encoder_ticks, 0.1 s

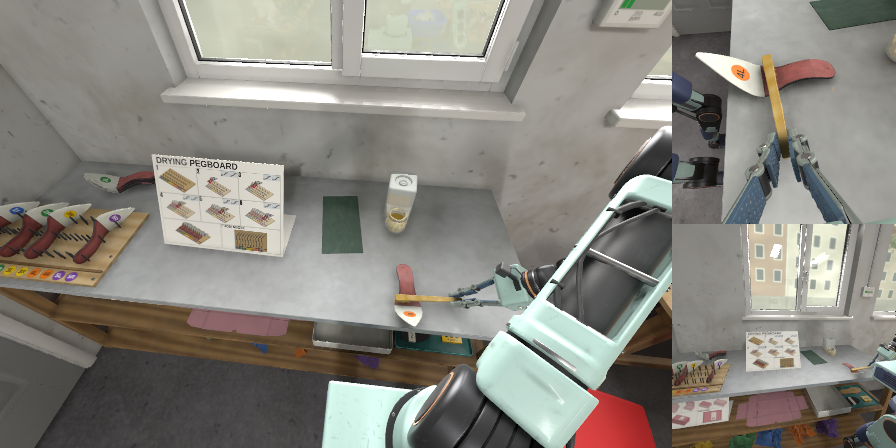R joints 40 57 -8 104 47 57 -2, 383 -166 36, 11 63 -77, 98 5 18, 13. Torso joints 409. Base. Head 6 49. Camera -2 143 763, 66 7 -75, 10 -99 0
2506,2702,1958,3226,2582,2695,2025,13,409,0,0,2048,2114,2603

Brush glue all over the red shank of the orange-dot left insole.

2516,2712,1948,3191,2567,2716,2033,9,409,0,0,2048,2112,2602
